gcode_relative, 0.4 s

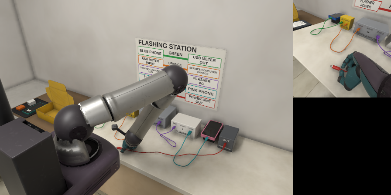R 405 132 930, -20 41 -89, 95 29 -8, 0, tips 17 36 107, 18 58 108, 6 43 74, -10 40 66, -21 40 59. Base. Camera -258 -480 1723, 73 50 -47, 56 -83 -2

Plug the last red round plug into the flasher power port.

G91 G1 X-2.0 Y4.3 Z-3.0
